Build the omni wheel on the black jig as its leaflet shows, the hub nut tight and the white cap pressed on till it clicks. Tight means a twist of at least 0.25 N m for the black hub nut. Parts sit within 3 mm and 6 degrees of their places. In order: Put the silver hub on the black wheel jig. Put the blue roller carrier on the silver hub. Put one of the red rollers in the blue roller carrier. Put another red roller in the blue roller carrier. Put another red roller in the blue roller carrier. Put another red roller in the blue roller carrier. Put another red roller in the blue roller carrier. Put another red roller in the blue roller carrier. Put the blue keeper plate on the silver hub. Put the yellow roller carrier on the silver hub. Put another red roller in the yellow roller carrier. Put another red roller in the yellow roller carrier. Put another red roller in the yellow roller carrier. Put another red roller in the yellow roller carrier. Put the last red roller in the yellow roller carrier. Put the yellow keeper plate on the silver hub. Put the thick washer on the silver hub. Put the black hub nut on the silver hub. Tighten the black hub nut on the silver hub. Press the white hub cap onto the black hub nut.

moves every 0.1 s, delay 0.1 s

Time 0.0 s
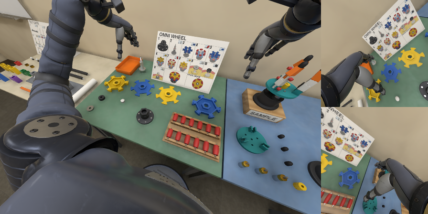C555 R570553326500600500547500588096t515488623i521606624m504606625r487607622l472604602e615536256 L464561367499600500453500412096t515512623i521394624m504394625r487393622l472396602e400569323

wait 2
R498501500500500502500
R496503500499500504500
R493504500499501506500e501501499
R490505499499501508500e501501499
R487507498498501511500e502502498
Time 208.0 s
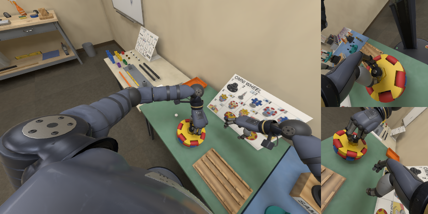C555 R596638304500600500443500582062t515508624i524585625m506585625r490540566l479540560e624592208 L544645312500600500485500599029t515476625i524432625m506431626r490459557l478459551e465597329

L500499498500510500500t500495499i500501499m500502499
L500500498500487500500t499500500i500499500m500499500r501501501l500501501
L499500499501467500500t499501500i500498500m500498500
L499500500500454500500t500502500i500496500m500496500
L499500501500449500500t501502500i500495500m500495500e454510499
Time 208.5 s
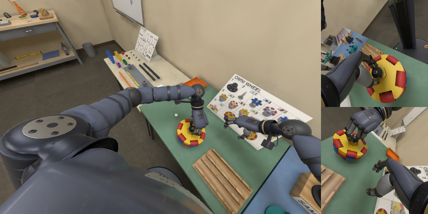C555 R596638305500600500443500582062t515508624i524585625m506585625r490540566l479540560e624592208 L544645312500600500470500595034t513479625i524431625m506430626r491460557l478459552e466597329

L499500501500448501500t502505500i500493500m500494500r500501502l501501502
L500500500500448500500r499499505l501501504
L500500500500449499500t500502500i500497500r499499505l500501503
L499500500500450499500r500500504l500500502
L500500500500451500500r500501503l500500503
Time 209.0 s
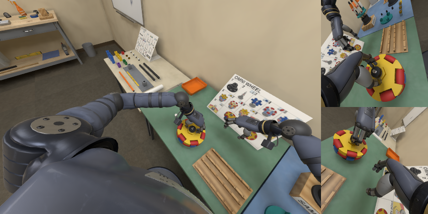C555 R596638305500600500443500582062t515508624i524585625m506585625r490540566l479540560e624592208 L544646312499600500404499530045t515484625i524423625m506424626r490459562l478461555e445602326

L500499500500450500500r500501503
L500500500500448500500t500498500i500501500m500502500r500500503l501500503
L500500501501447500500t500489500i500509500m500510500
L501500501501447501500t500496499i500501500m500502499
L500499500501454501500t501492498i499504499m500504498r500500498l500500499
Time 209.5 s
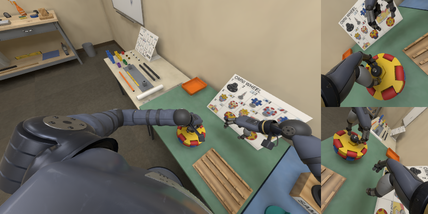C555 R596638305500600500443500582062t515508624i524585625m506585625r490540566l479540560e624592208 L544646312500600499421499438035t515478625i524428625m506428626r490460566l479461559e446616313

L499500500501465501500t500495500i499500500m500501500r499500500l500500501
L499500501501485500500t500496500i500504500m500505500l500500501
L499499500501509500500t501493499i500505500m500506499r500499498l500500499
L499499501501529500500t502490497i500507499m500508498r500500497l501500497
L500500501501543500500
